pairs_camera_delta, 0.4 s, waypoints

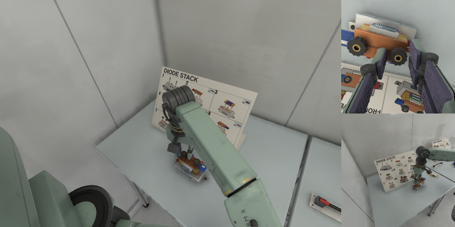R 48 145 600, 11 73 68, -91 -20 36, 32. Base. Camera 612, -11 -73 -67

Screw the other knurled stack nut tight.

position x=+0 y=+0 z=+0 rotation rx=-2.0 ry=-13.2 rz=-12.2 grip=-18
